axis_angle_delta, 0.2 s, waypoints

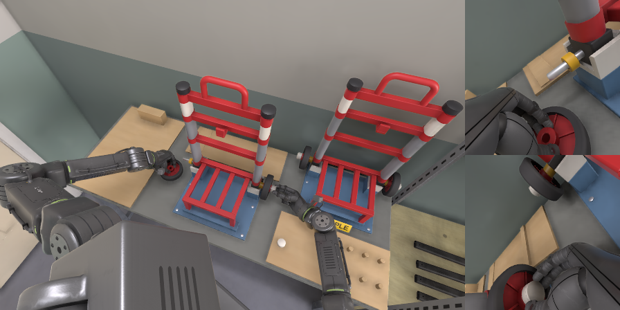R 542 44 76, -24 97 -2, 78 18 -61, 23, tips 12 20 105, 20 56 106, 5 56 106, -8 34 51, -18 33 46. L 391 441 34, 4 -14 -99, -96 -27 0, 18, tips 13 -21 105, 20 -51 106, 5 -54 105, -8 -33 49, -18 -33 45. Base. Camera 128 -75 890, 45 34 -83, 61 -79 0

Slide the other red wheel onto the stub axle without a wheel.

right position: 0.1 -0.4 0.0; gripper: 2.6; thumb: 0.0 -0.1 0.0; index: 0.0 0.3 0.0; middle: 0.0 0.3 0.0; ring: 0.0 0.0 0.0; little: 0.0 0.0 0.0
left position: 0.1 -0.1 1.4; rotation: 0.82 -0.45 -0.36 0.1; gripper: 0.3; thumb: 0.2 -2.2 -0.7; index: -0.2 1.2 -0.4; middle: 0.0 1.0 -0.4; ring: 0.0 -0.1 -0.1; little: 0.0 -0.1 -0.1
base: 0.0 0.0 0.0
